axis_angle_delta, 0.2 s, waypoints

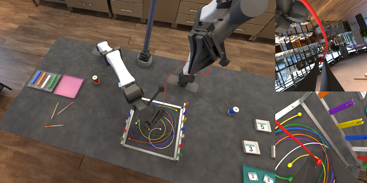R 338 265 98, -8 72 -68, 27 68 68, 27. L 293 288 436, 81 -41 -42, 58 62 53, 8. Camera 595 247 820, -39 -21 -90, -43 90 -2

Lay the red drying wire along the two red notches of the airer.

right position: 0.0 -0.1 -0.1; rotation: -0.79 0.61 0.00 0.3; gripper: 1.9
left position: 0.0 0.0 0.0; gripper: 0.4
